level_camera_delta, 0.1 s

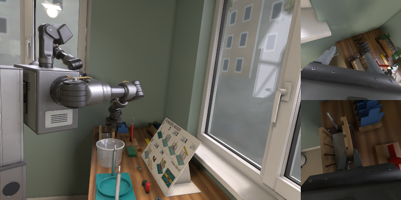R -239 489 1427, -14 82 55, 97 0 25, 16. L -443 252 1540, 36 71 61, 91 -12 -39, 90. Base. Camera 580, 2 16 99, 100 -10 0

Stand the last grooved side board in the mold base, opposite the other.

R501504500499500499484 L500500500 B500500500
